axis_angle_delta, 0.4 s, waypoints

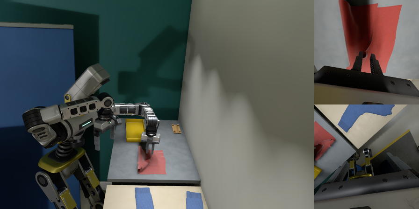R 363 -176 301, 0 0 -100, 0 -100 0, 110. L 432 197 69, 0 0 -100, 96 27 0, 22. Base. Camera 982 -1072 930, -36 86 -37, 91 41 8

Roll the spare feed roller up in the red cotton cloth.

right position: 0.0 0.0 0.0
left position: -4.1 -2.1 0.2; rotation: 0.00 -0.01 -1.00 15.8; gripper: 3.0
base: 0.0 0.0 0.0
